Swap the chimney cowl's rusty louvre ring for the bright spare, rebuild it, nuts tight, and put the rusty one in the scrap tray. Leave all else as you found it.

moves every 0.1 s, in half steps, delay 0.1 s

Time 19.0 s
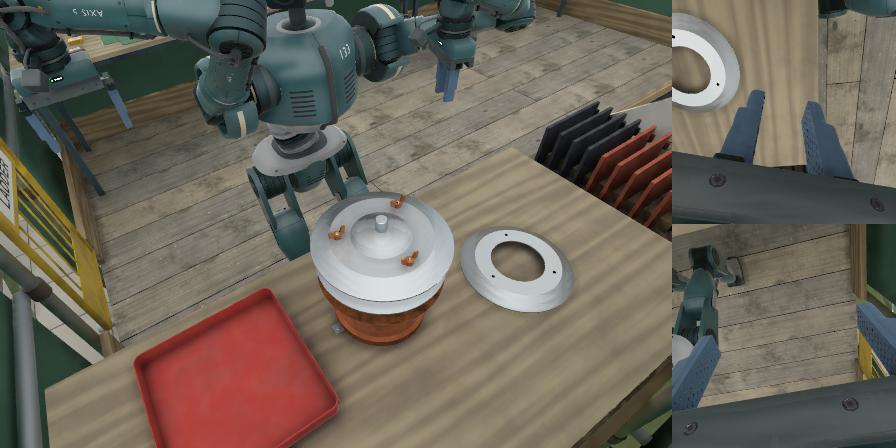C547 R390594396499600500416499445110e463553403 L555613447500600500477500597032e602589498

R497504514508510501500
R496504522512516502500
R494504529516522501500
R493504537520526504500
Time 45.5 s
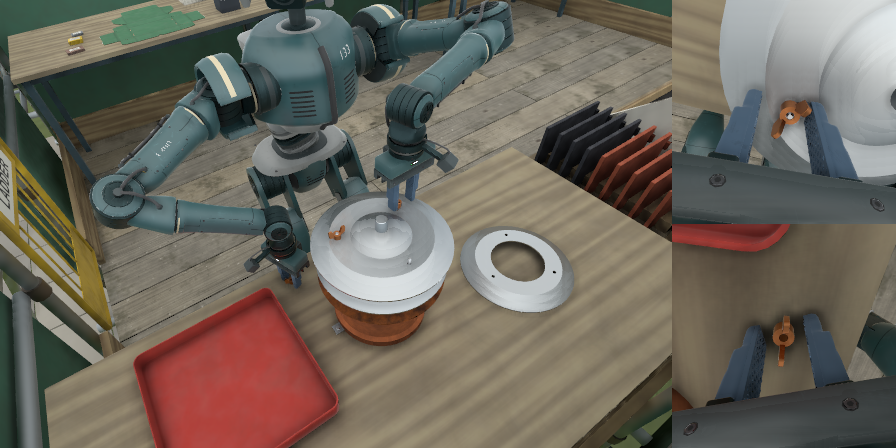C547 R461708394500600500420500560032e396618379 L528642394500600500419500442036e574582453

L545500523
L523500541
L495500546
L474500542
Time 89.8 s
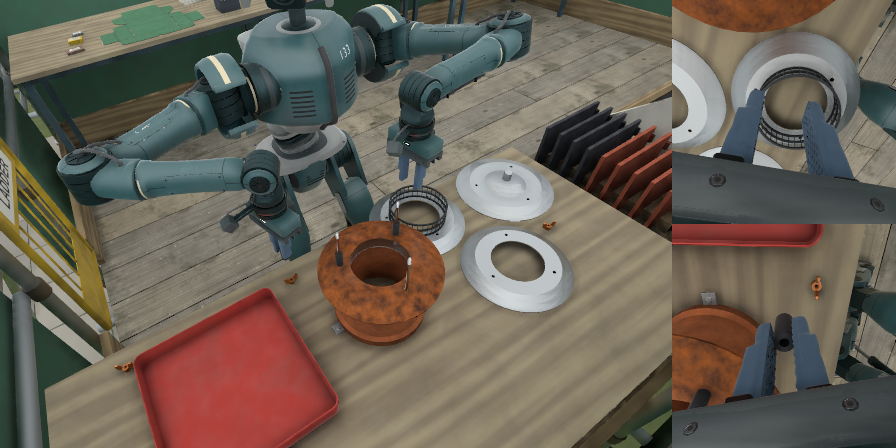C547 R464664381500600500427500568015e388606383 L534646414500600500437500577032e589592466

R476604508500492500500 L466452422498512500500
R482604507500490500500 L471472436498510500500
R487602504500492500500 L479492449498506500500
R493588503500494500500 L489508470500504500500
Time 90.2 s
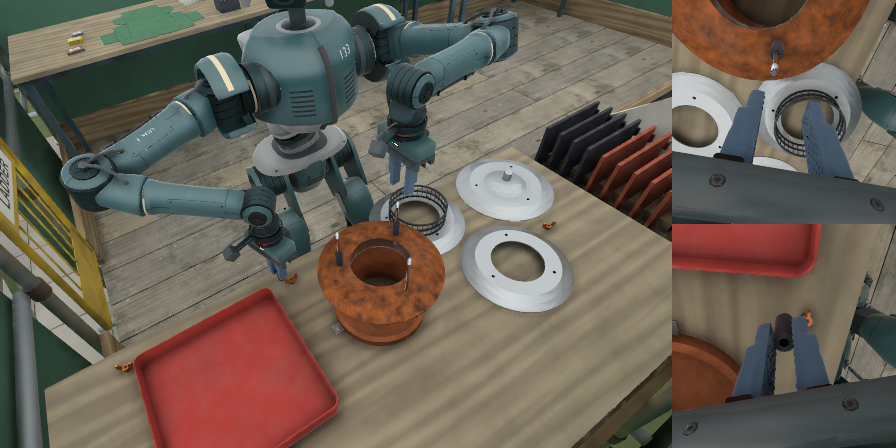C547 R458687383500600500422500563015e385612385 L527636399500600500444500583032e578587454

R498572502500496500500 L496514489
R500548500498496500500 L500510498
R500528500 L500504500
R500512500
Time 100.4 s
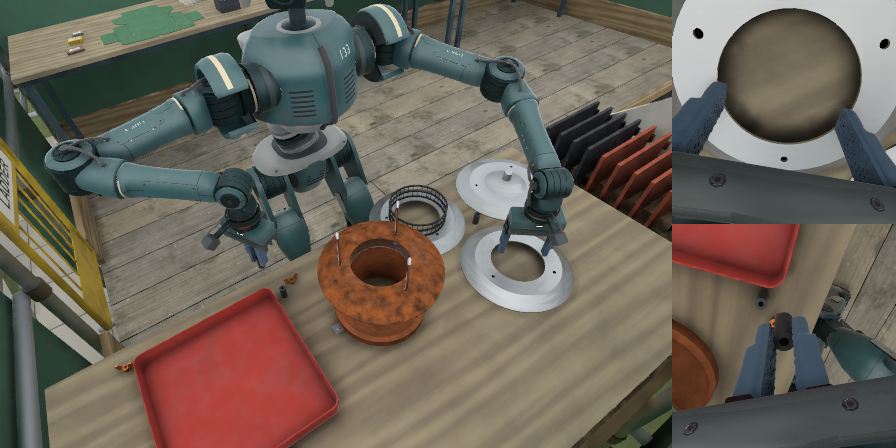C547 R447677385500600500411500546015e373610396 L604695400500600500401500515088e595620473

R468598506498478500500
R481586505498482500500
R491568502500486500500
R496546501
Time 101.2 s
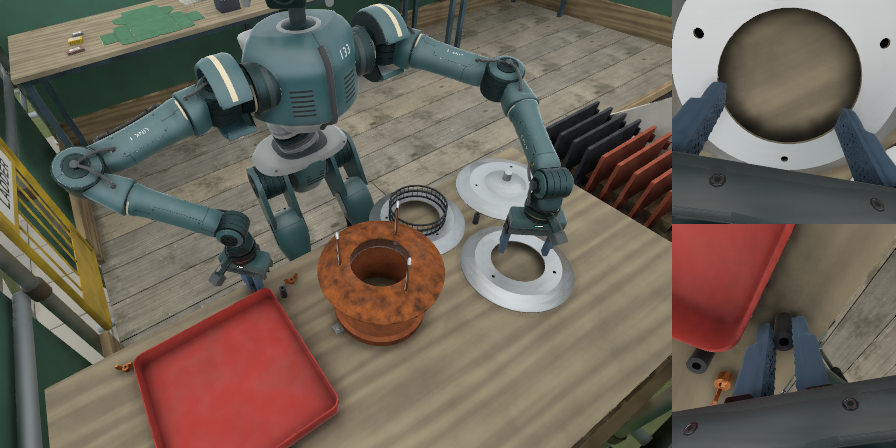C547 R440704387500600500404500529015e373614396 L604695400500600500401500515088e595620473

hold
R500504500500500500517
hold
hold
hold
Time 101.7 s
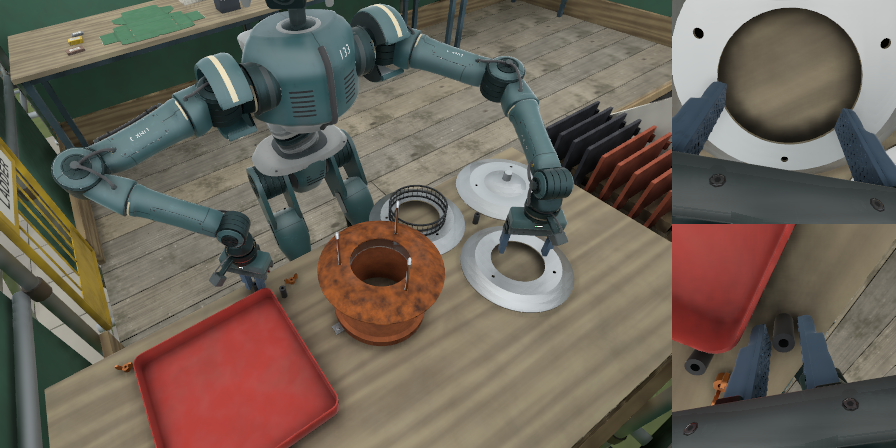C547 R440704387500600500404500529028e374614396 L604695400500600500401500515088e595620473

R500496500 L500502500
R500486500 L498512498
R500472498500502500540 L496524497
R502446498500506500540 L494536497500498500500
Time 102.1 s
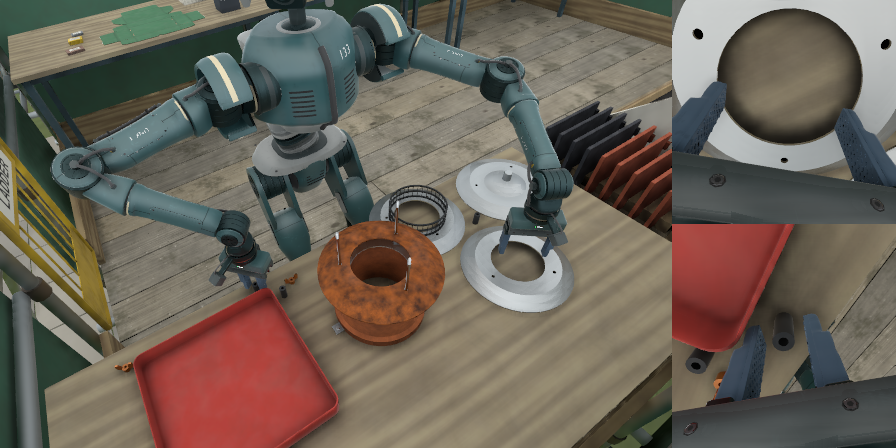C547 R440703387500600500404500529032e373614396 L604696400500600500401500515088e595620472

R504422501500512500540 L495544495
R509402498500522500540 L496540497
R515394497500528500534 L500526500500500498522
R527392497500530500500 L500512500
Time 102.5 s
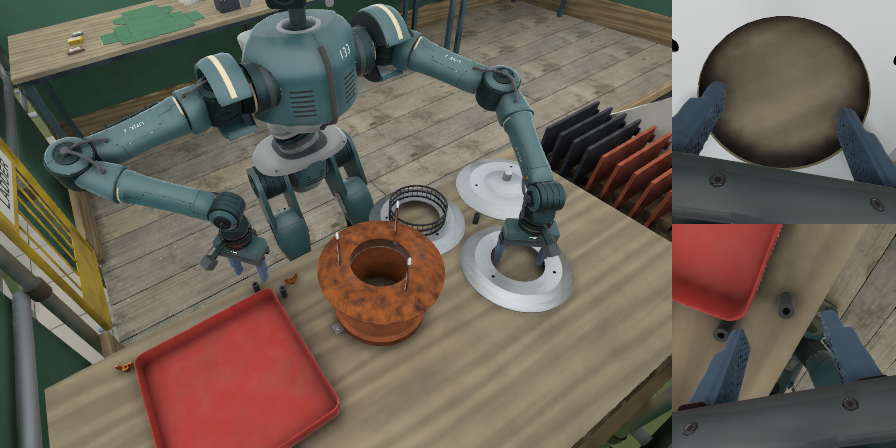C547 R441687387500600500407500538063e370611400 L603704399500600500401500514088e593625470

R535394496502530500500
R548398493502530500500e537480456 Le500502500
R559402491500532500500
R569408489500532502500
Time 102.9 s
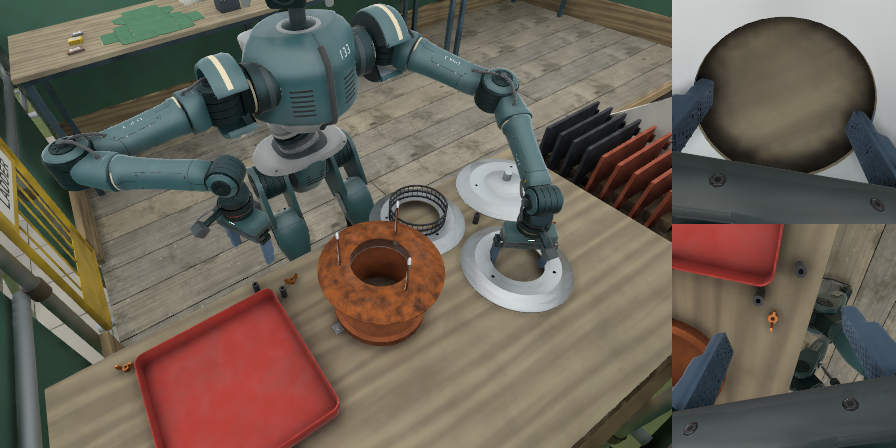C547 R448665386500600500418500557088e373608396 L602706399500600500401500514107e592625470

R578418488502532500500 L500500500
R588428486500532500500
R594436485500530500500
R598444486500530498500e600456456
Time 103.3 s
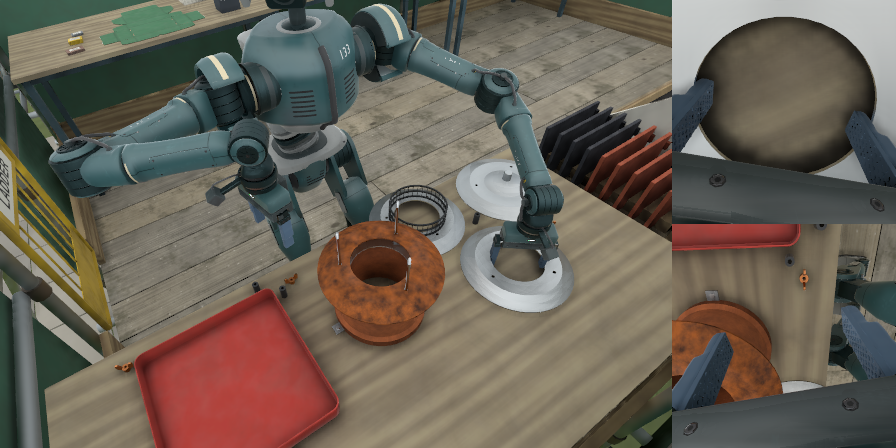C547 R464647383500600500434500575088e390601383 L602706399500600500401500514107e592625470

R603452485500530498500
R607462484500530500500
R609468482500530500500
R611474482500530498500
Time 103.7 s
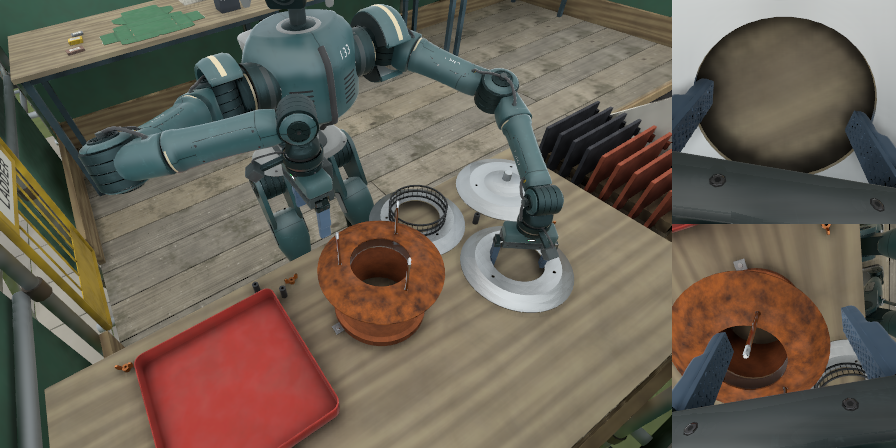C547 R486636380499600500452499588088e412592374 L602706399500600500401500514107e592626470

R609482482498530498500
R594492485498526498500
R578500488498520500500
R549506491500512500500
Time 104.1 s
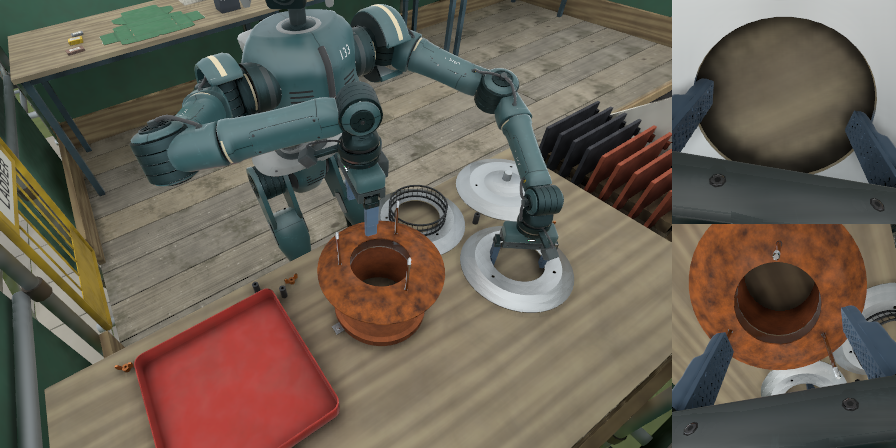C547 R509632377500600500472500596088e435588373 L602706399500600500401500514107e592626470

R523510494500506498500
hold
hold
hold
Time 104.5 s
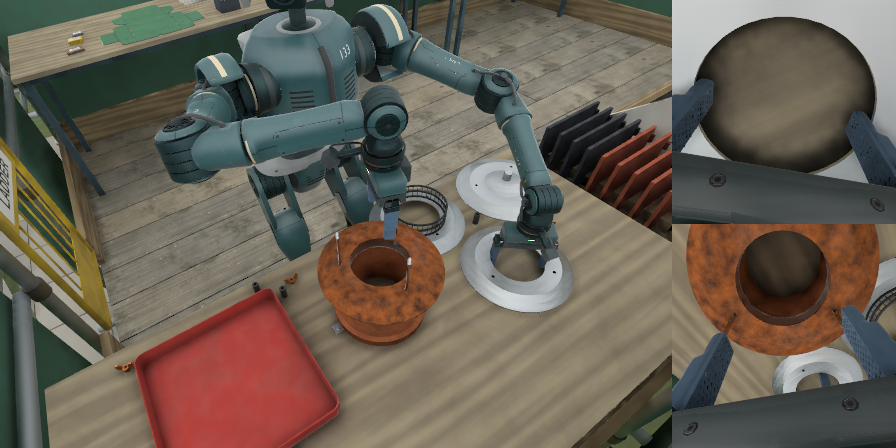C547 R516633376500600500478500598088e441588373 L602706399500600500401500514107e592626470

hold
R500516498
R500536498500502500500e498508498
R500562498
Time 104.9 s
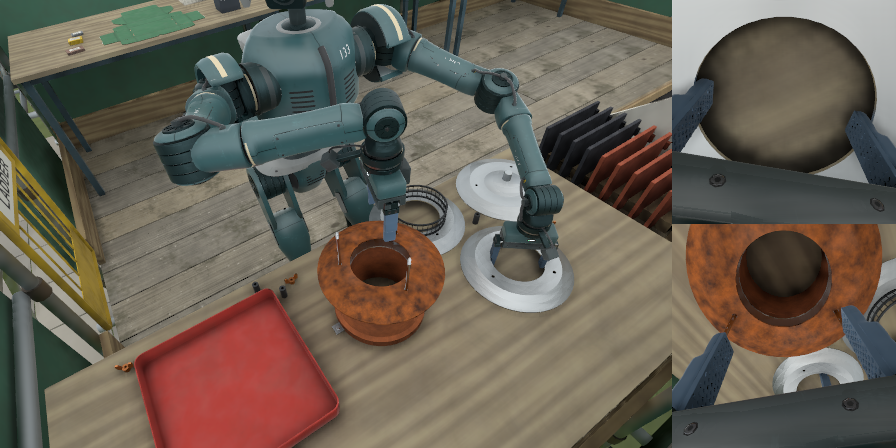C547 R516635376500600500478500598088e441589373 L602706399500600500401500514107e592626470

R500582500
R500600500
R500604500
R500594500
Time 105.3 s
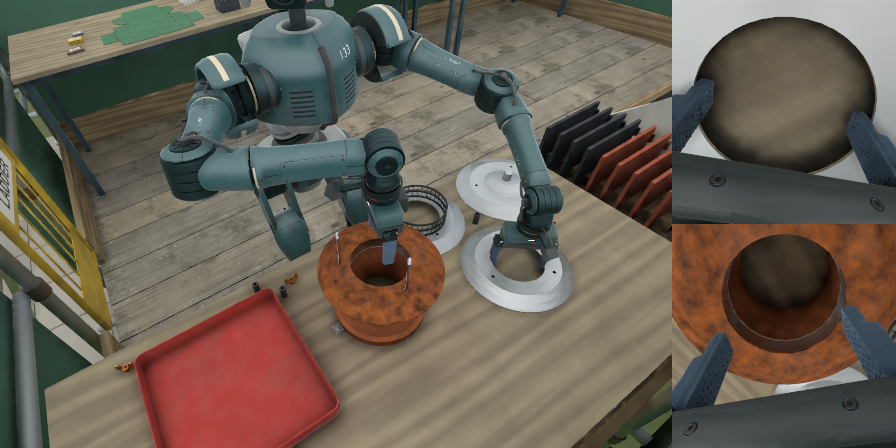C547 R516654376500600500479500598088e440596372 L602706399500600500401500514107e592626470

R500576500
R500550500
R500530500
R500512500
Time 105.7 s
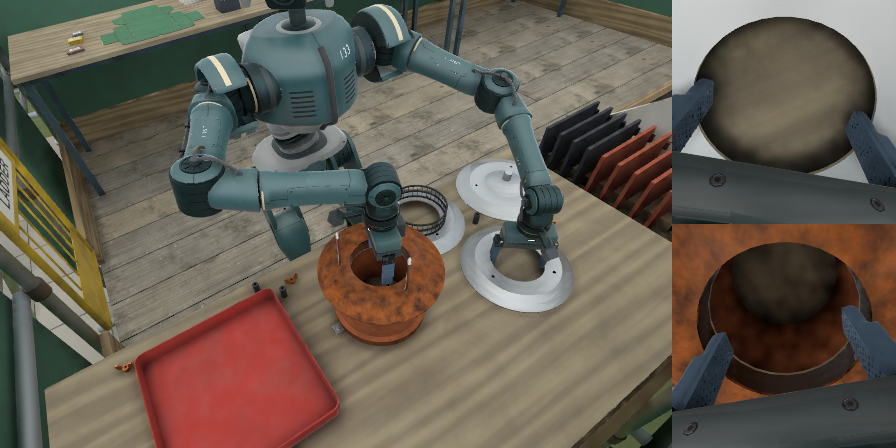C547 R516668376500600500479500598088e441604371 L602706399500600500401500514107e592626470

R500504500
hold
hold
R500500500500500500522
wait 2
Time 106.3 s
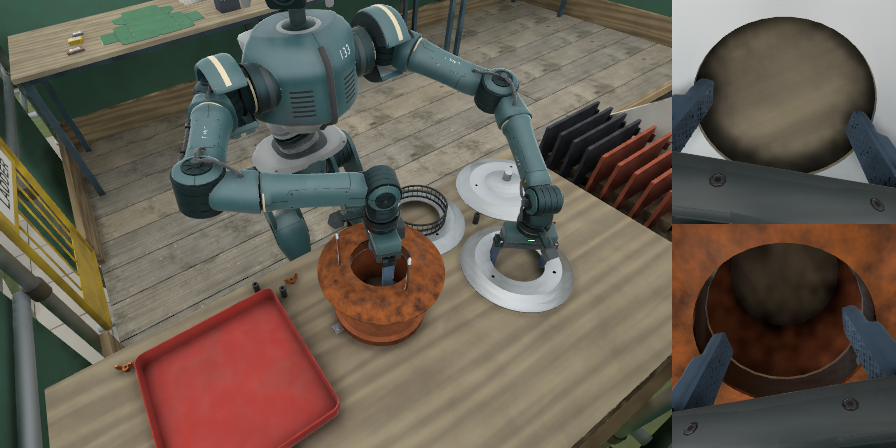C547 R516669376500600500479500598093e441604371 L602706399500600500401500514107e592626470

hold
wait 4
R500494500 L500494500
R500486500 L500482500
R500466500 L500456498500502500500
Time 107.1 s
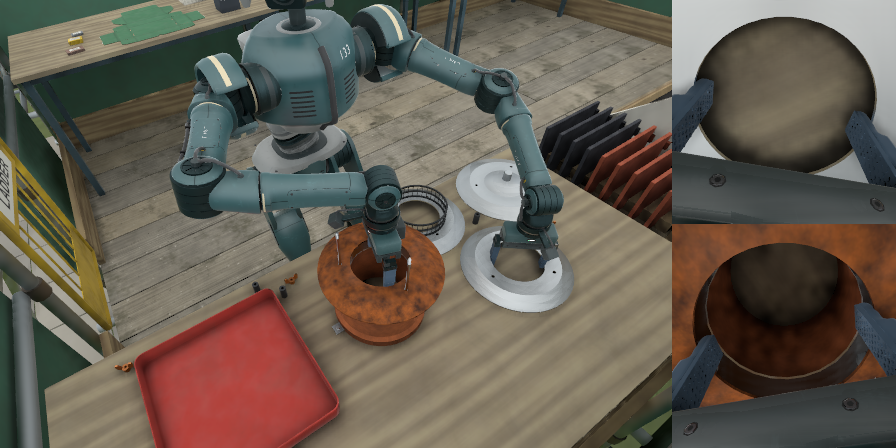C547 R516669376500600500479500598107e441604371 L602706399500600500401500514107e592626470

R500440502 L498426498498506502500e516456513
R500416500 L500404500498510502500
R500400500 L500392500500512500500
R500392500 L496386499500512500500
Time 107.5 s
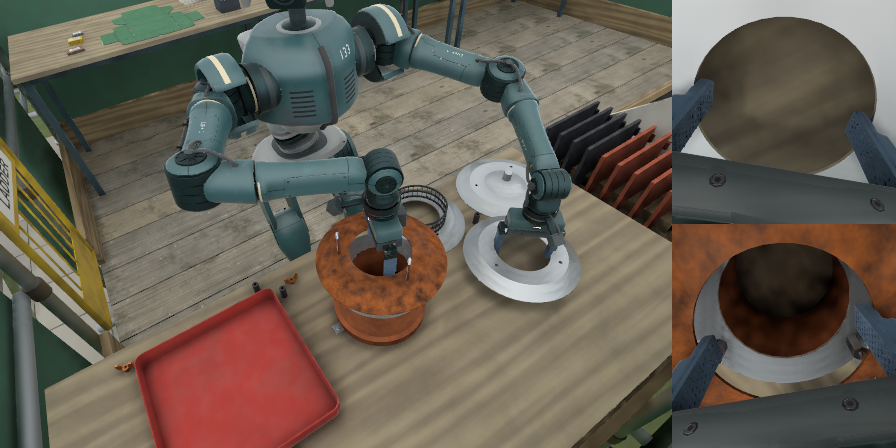C547 R516658376500600500479500598107e440599371 L603692399500600500402500518107e595618473

R500390500e504446511 L491384496500512500500
R489400494e494448511 L482386497500512500500
R470414484 L471388492500512500500
R447438470 L459394488500512500500
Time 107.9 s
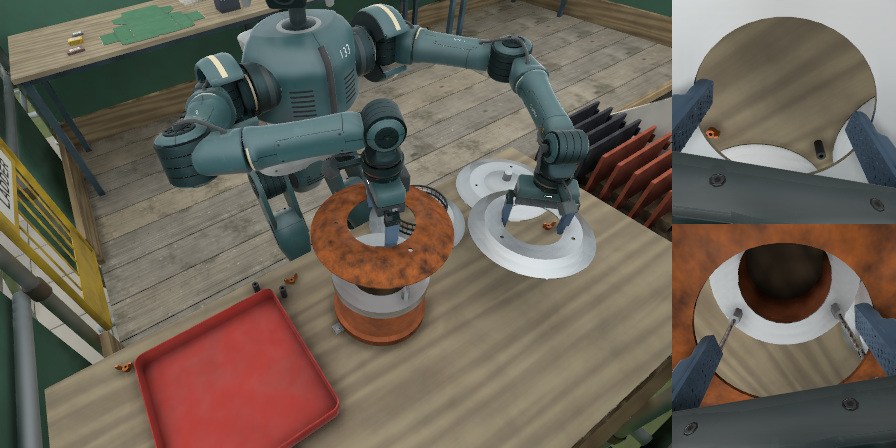C547 R515635375500600500479500598107e440589373 L601668399500600500404500527107e597607474

R423458455 L446398484500512500500
R408478446 L432408481500512500500
R405492443 L421420479500512500500
R404504445 L411432475500512500500
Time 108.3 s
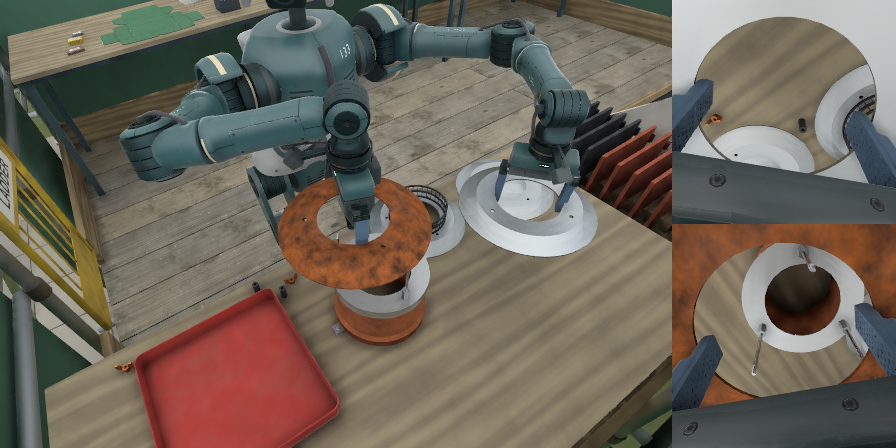C547 R501626366501600500479500598107e427587373 L590647396500600500407500536107e594597472

R406514446 L405444474500512500500
R405522443 L399454473500512500500
R406530446 L395464472500512500500
R410538448e433520520 L391474471500512502500
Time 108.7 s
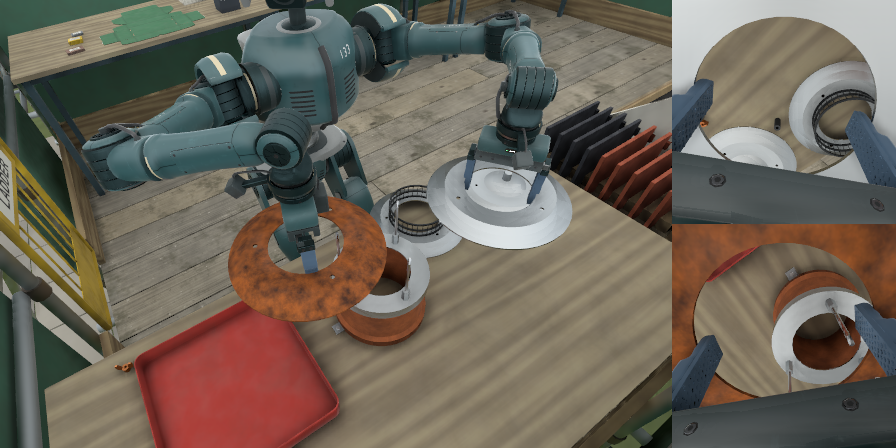C547 R480629354501600500479500598107e410592375 L570635391500600500410500544107e588591463

R414544449 L391482471500512502500
R418548452 L392490469500512500500
R419558454 L390496469500512500500e436486451
R425566455 L389502471500512500500
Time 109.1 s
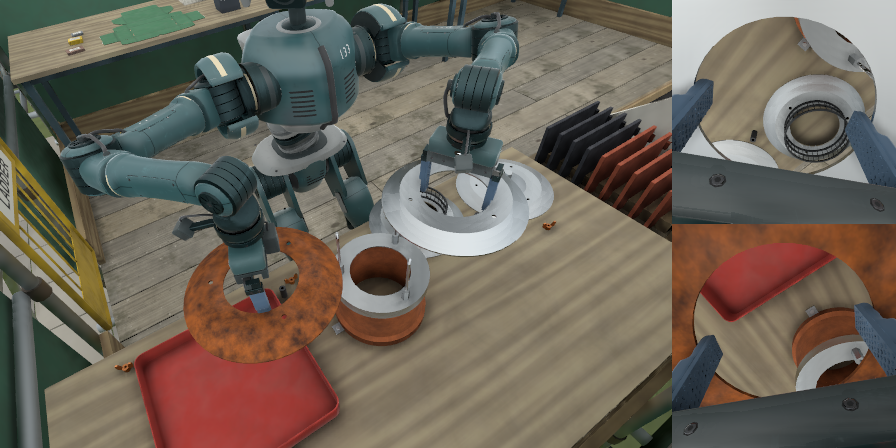C547 R462638343500600500479500598107e396597379 L547631384500600500414500552107e577588453

R431572458 L391506471500512500500
R438578464 L401510473500512500500
R443586467 L417514478498510502500
R452592473 L440514485498508502500
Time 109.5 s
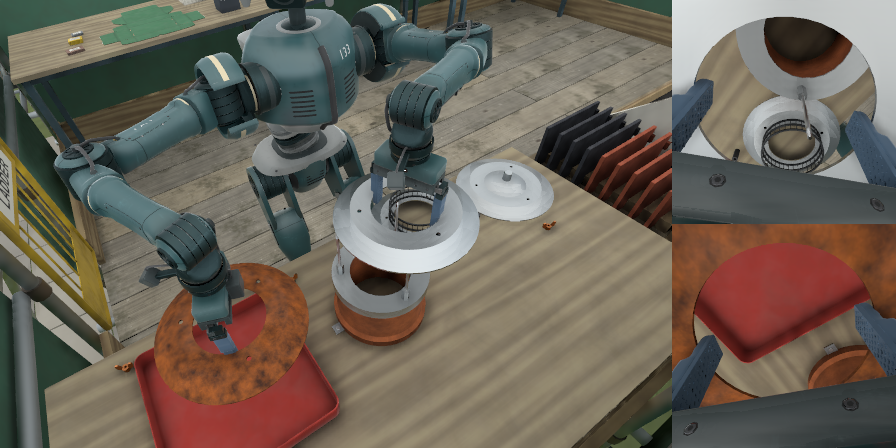C547 R446654334501600501479500598107e389603383 L524633378501600501419500559107e561588443

R462596476 L467512492
R473598483 L488508498
R481594490
R489578496
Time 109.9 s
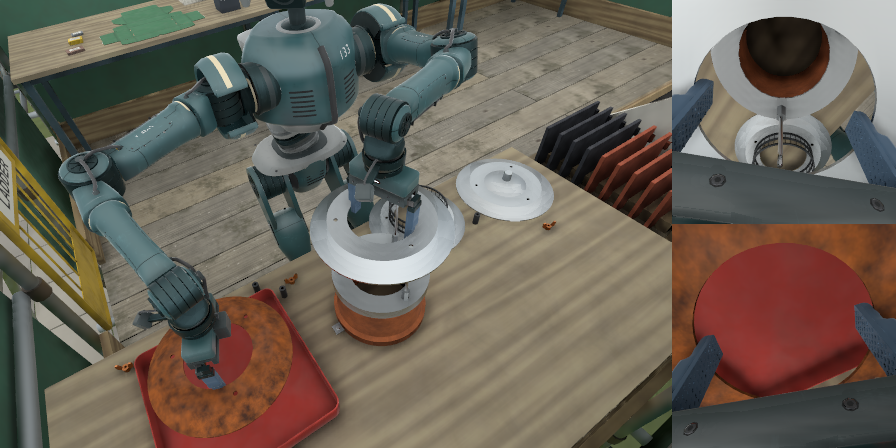C547 R438676328500600501479499598107e387609384 L515636376500600500421500562107e555589440

R494554499e507508495
R500532500
hold
hold
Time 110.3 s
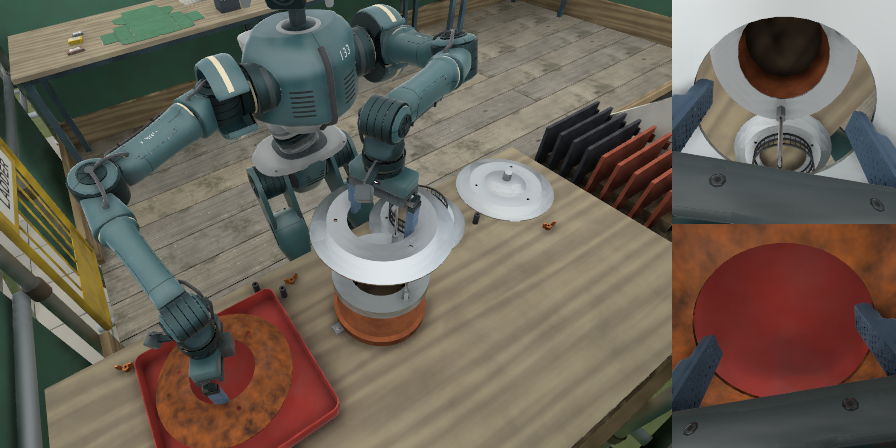C547 R436689328500600500479500598107e389612383 L515636376500600500421500562107e555589440

R500496500
L500498500
hold
hold
R500514500 L500510502
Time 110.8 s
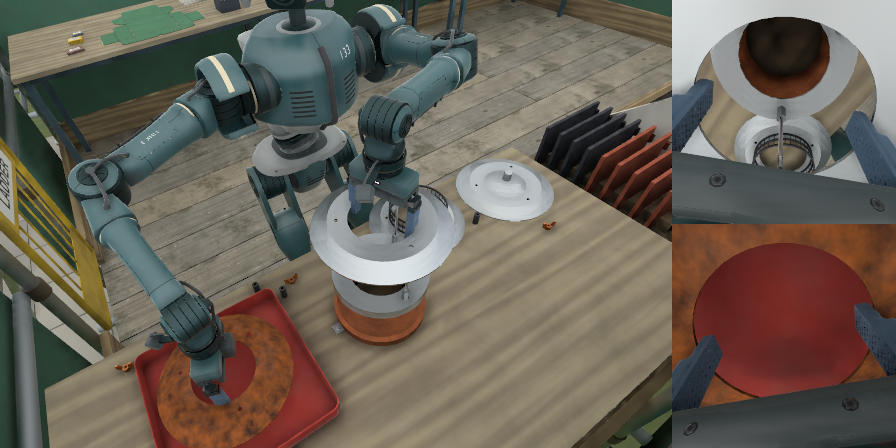C547 R436689328500600500479500598107e389612383 L515636376500600500421500562107e555589440

R500534500 L500524502
R500558500 L502532502
R500570500 L502532502
R500560502 L500526502
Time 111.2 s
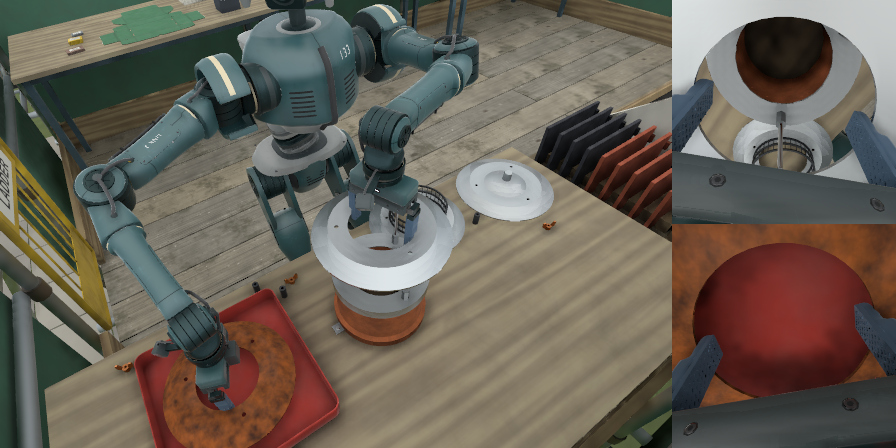C547 R436699327500600500479500598107e391614382 L515641376500600500421500562107e556592439

R500538502 L500518500
R500516500
hold
L500500500
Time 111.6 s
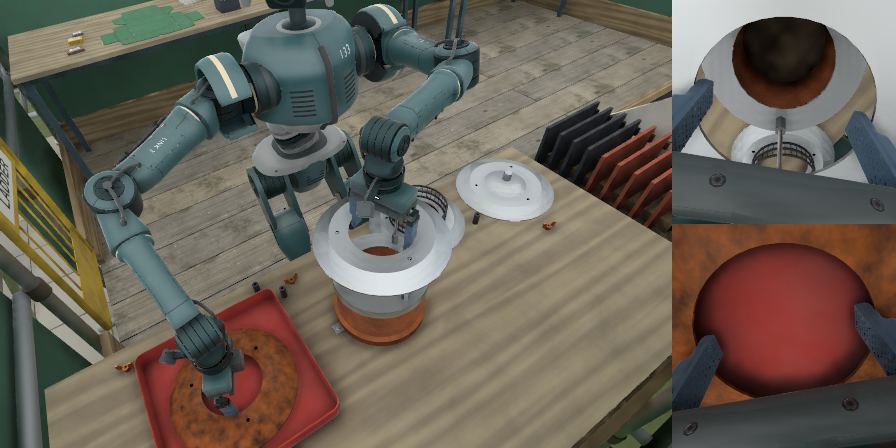C547 R436705328501600500479500598107e394618380 L515645376500600500421500562107e557594439

hold
L500500500
R498504502 L500506498
R498502502500500502490 L500516498
R498500502500500502490 L500518500
R500500500500500500490 L500516500
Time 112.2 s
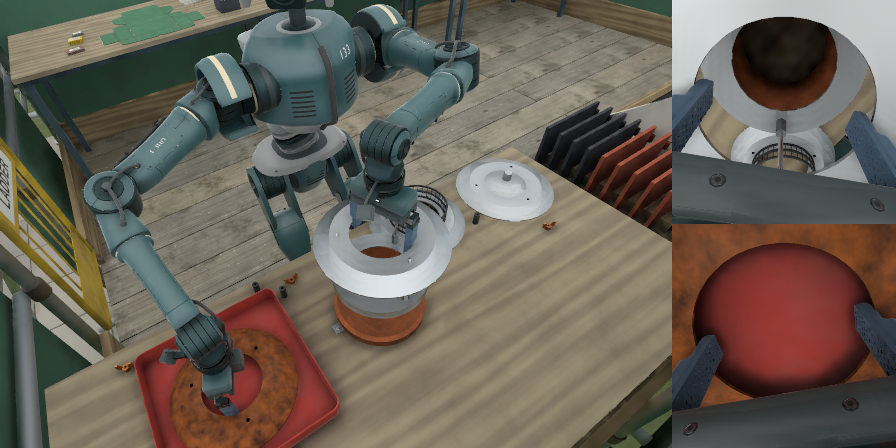C547 R436705328500600500479500598103e393618380 L515647376500600500421500562107e557595439

R500498500498500500491 L500508500
hold
R500500500500500500500
R500500500
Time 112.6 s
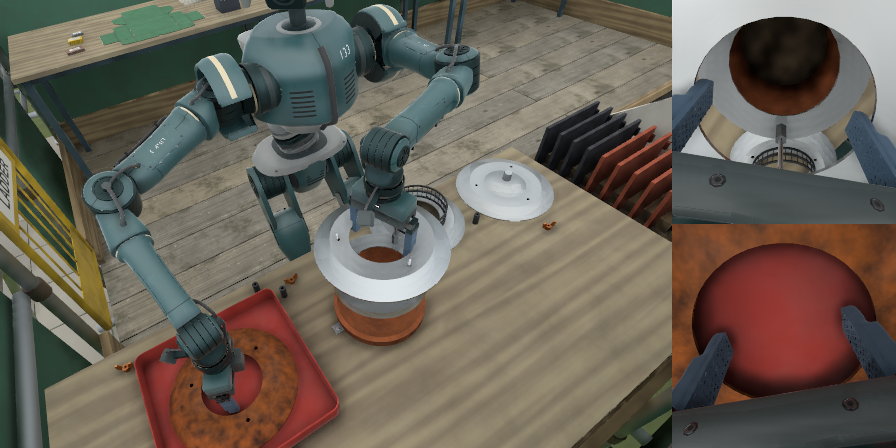C547 R436705328500600500479500598088e393617381 L515650376500600500421500562107e558596439

hold
L500500500
L500510500
L500524500
L500544500
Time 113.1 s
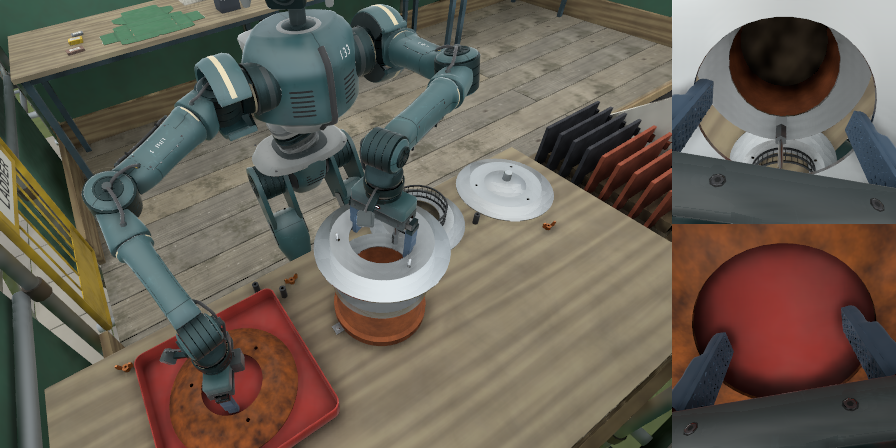C547 R436705328500600500479500598088e393617381 L515651376500600500421500562107e558597439

L500560500
L500564502
L500558502
L500542502
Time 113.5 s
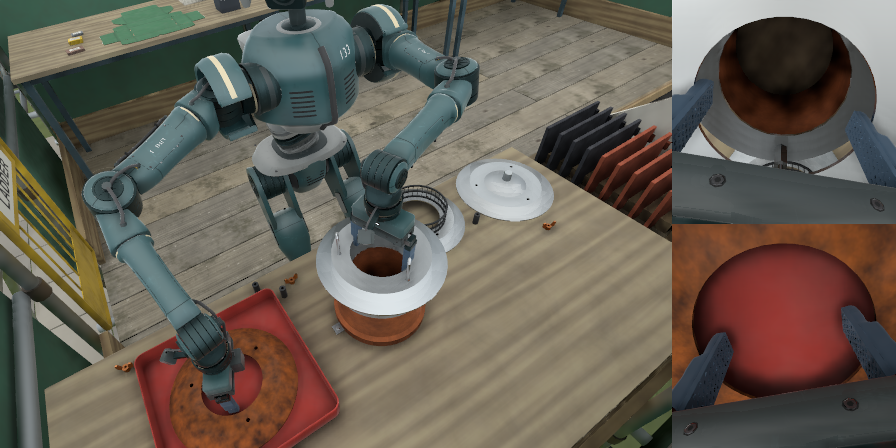C547 R436705328500600500479500598088e393617381 L515662376500600500421500562107e558603438

L500524500
L500510500
hold
hold
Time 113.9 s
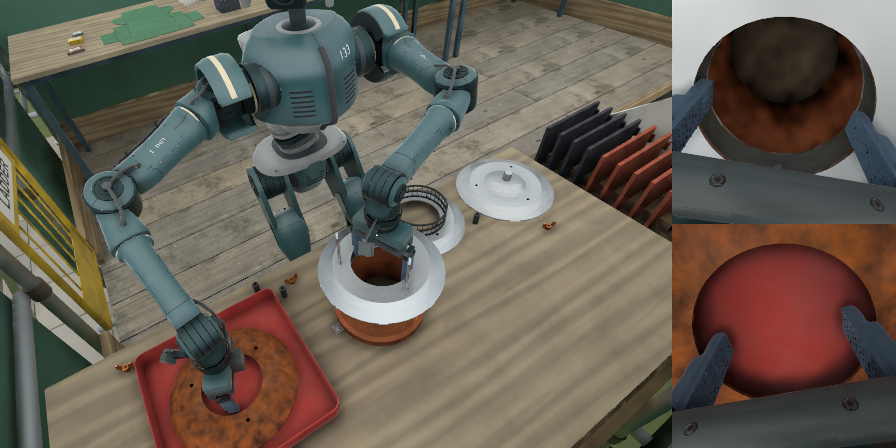C547 R436705328500600500479500598088e393617381 L515669376500600499421500562107e558606438

L500500502502500500490
L500500502502500500490
L500500500500500500490
L500500500500500500491
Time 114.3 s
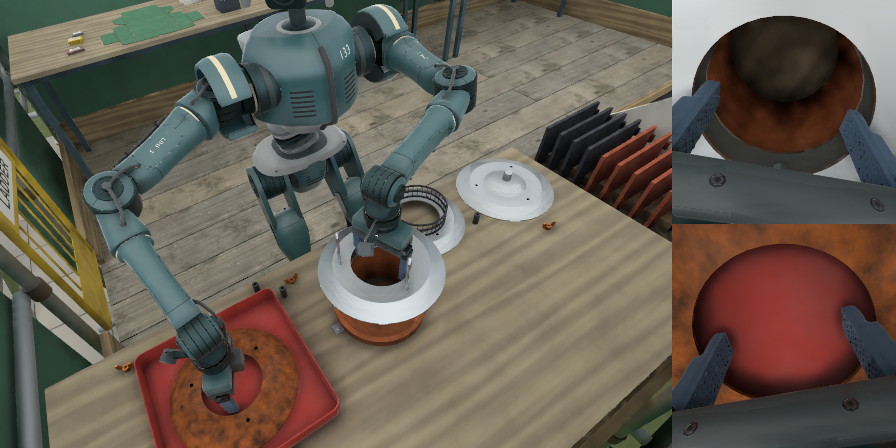C547 R436705328500600500479500598088e393617381 L515669376500600500421500562097e558606438

L500500500
hold
L500498500
L500490500
R500498500 L500476500
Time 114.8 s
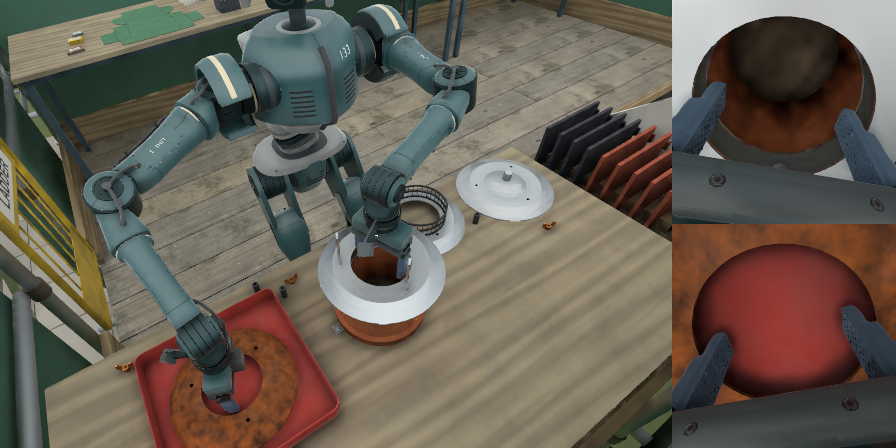C547 R436705328500600500479500598088e393617381 L515669376500600500421500562088e558606438

R500486500 L500452500
R500472502500500500460 L500428500
R502456509500496500460 L500406500
R506448520500490500460 L500392500
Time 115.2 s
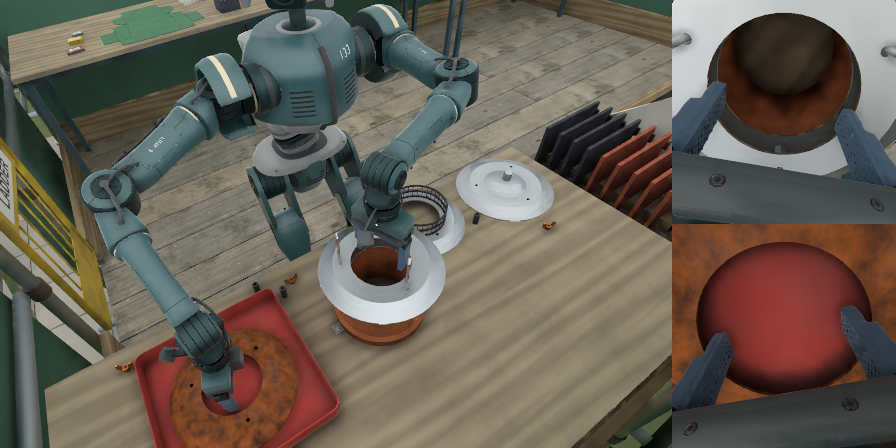C547 R436702328500600500479500598083e392616381 L515659376500600500421500562088e558601439

R519448548500480500460 L502394502
R528454577500472500467 L507408507500502500460
R535466594500466500500 L526436523500504502460
R540476603500464500500 L549462540500506500460
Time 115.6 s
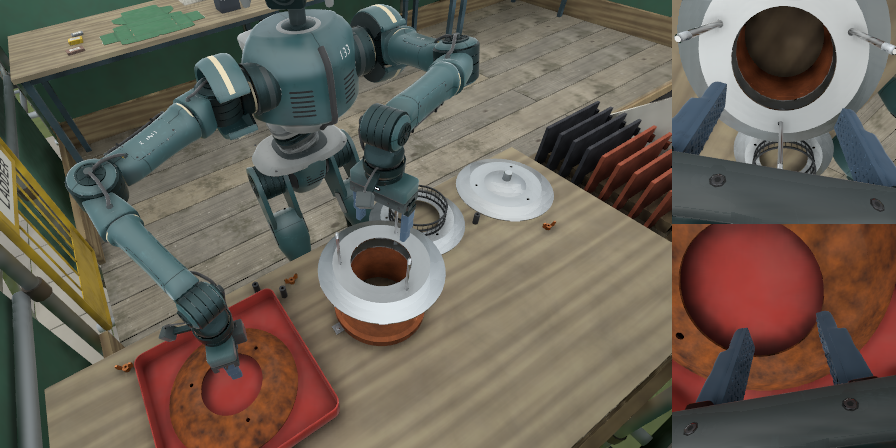C547 R440692337500600500466500594047e386613385 L516638377500600500422500562084e557590440

R543484606502466500500e484488511 L568494558500506500460
R541490605502466500500 L577516567500508500466
R541500607502466500500 L582532571502508500500
R539510605502466500500 L582540571502508500500
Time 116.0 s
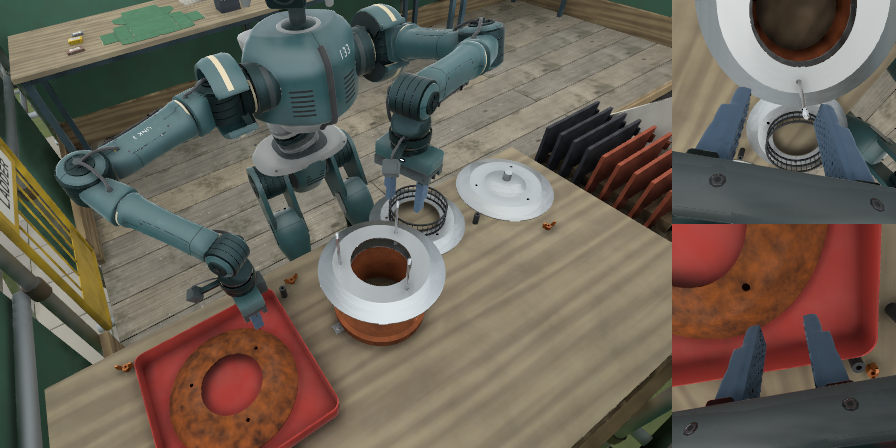C547 R448688360500600499443500582032e382611388 L529634388500600499425501566048e573589450

R537526596502466500500 L578546570500508500500
R533538584500468500500 L577550567500510500500
R522540555500478500500 L577554567502510498500
R509534526500486498500 L575556565502508498500e552524579
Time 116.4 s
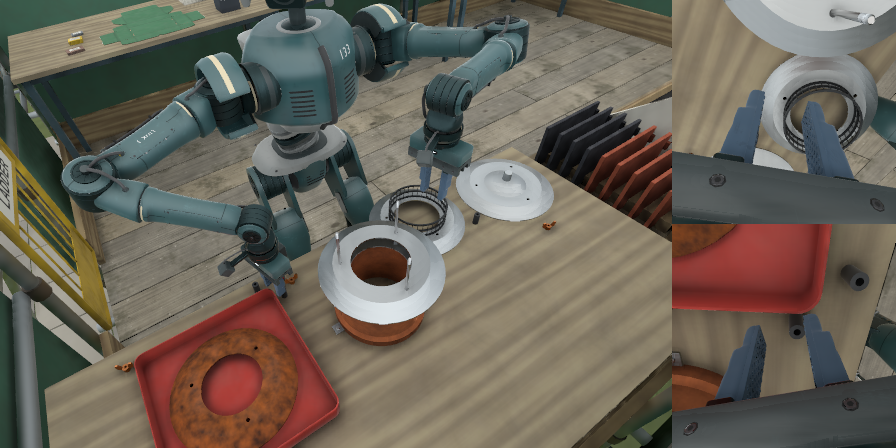C547 R456693380500600500424500565032e385613386 L546644403500600499429500571032e590594465

R502522509 L574560563500508500500
R500508502502498500500 L572562562500508500500
L570566562502508500500
R500498498500500500500 L568570560502508498500
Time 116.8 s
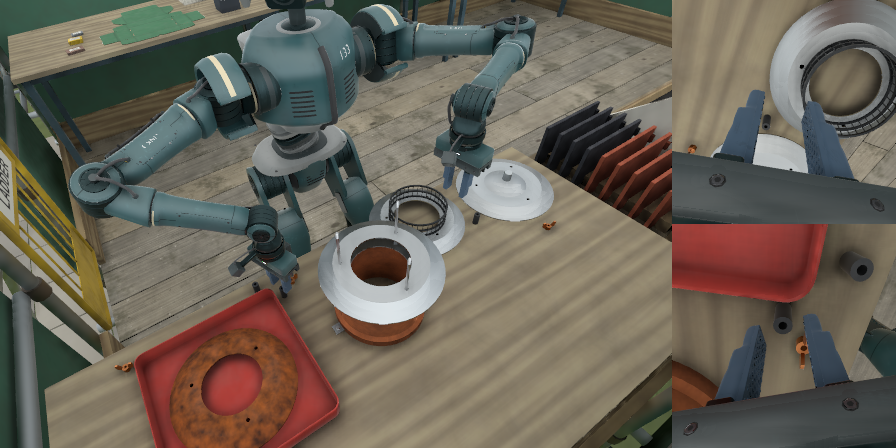C547 R457697384500600500420500560032e387615384 L562656417500600499434500575032e600601483

L567574555500510498500
L565578555500510500500
L559582552500508500500
L554586547500508500500
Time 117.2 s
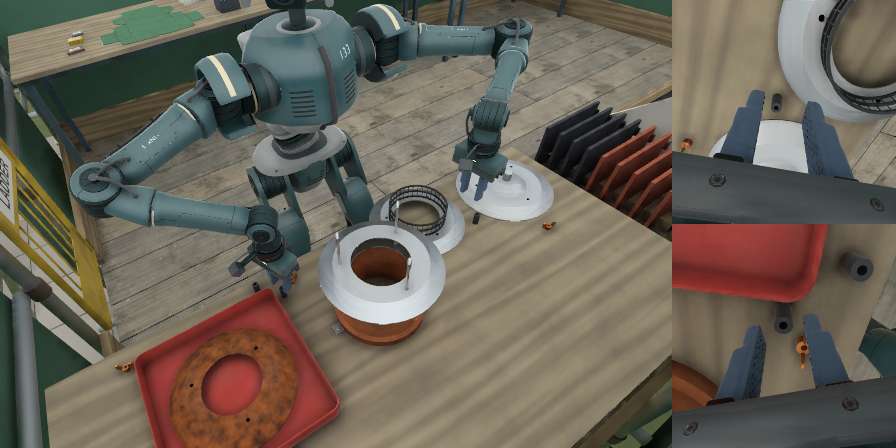C547 R457697384500600500420500560032e387615384 L576672429500600500439500580032e604608499

L546588539500508498500e502520535
L535586531500508498500e500520522
L521568516
L509548508500502500500
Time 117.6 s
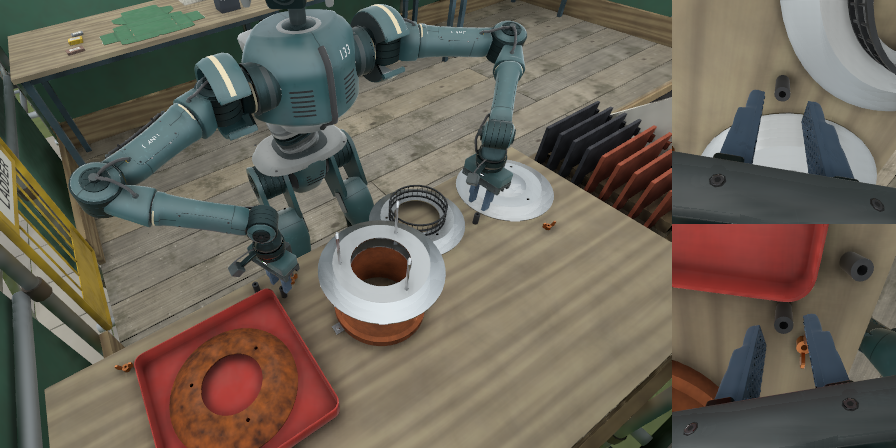C547 R457697384500600500420500560032e387615384 L586691437500600500444500583032e605614507

L502524502500502500500
hold
hold
hold
R500514500 L500512498
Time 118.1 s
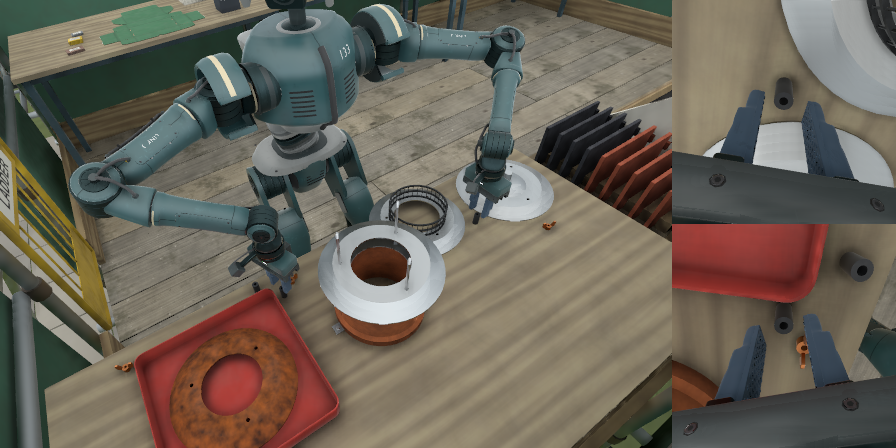C547 R457697384500600500420500560032e387615384 L587698438500600500446500584032e605616507

R500528500 L500526498
R500532500 L500530500
R502524500 L500524500
R500514500
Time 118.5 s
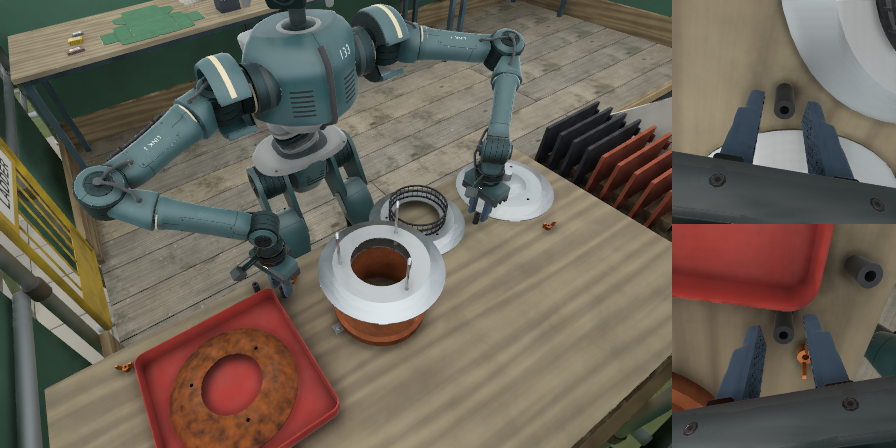C547 R457702384500600500420500560032e388617384 L587702438500600500445500584032e605618506

L500504500
hold
R500500500500500500468 L500500500500500500468
hold
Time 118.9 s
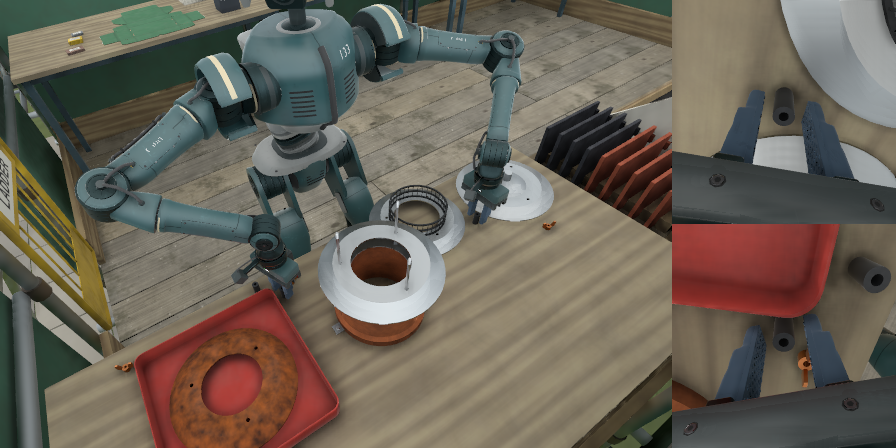C547 R457704384500600500420500560032e389617383 L587703438500600500445500584032e604619506

hold
hold
hold
hold
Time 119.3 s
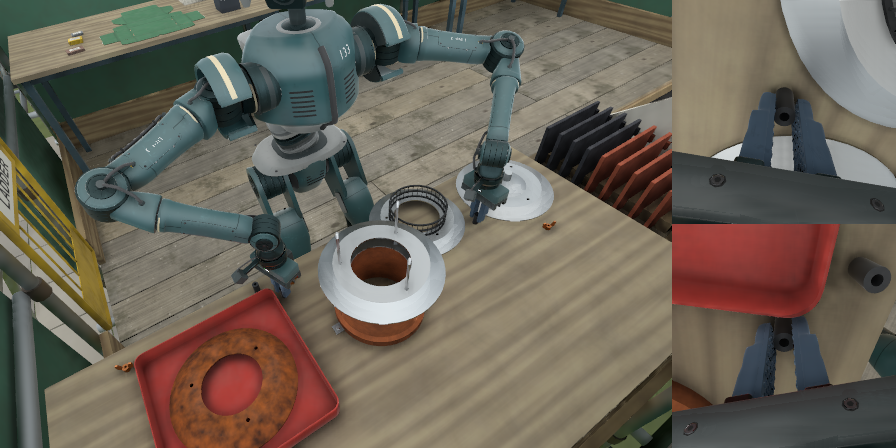C547 R457704384500600500420500560015e389617383 L587703438500600500445500584015e604619506

R500496500
R500484500
R500466500
R500440500e489474506
R500418500
